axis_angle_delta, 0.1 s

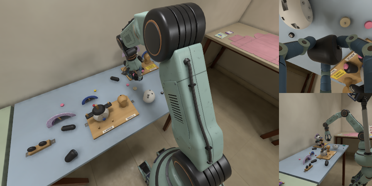R 503 -91 164, -10 -18 -98, 100 -3 -9, 38, tips 0 -26 146, 24 14 146, -24 14 146. Base. Head -31 52. Camera 37 172 675, 53 -32 -79, -51 -86 0

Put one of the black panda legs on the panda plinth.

position: -2.0 4.9 0.8; rotation: 0.03 0.06 1.00 15.5; gripper: 2.4; thumb: 0.0 1.0 -0.4; index: -1.3 -0.8 -0.6; middle: 1.3 -0.8 -0.6
base: 0.0 0.0 0.0
head: 0.1 0.0
